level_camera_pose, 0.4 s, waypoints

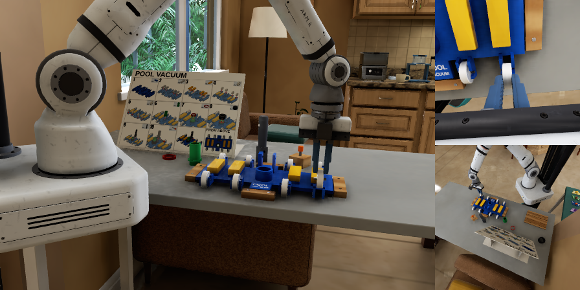R 248 267 867, 0 100 0, 97 0 -25, 13. Base. Camera 1169, 1 24 97, 100 -2 0
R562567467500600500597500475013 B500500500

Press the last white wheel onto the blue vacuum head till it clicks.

R562569467500600500597500475000
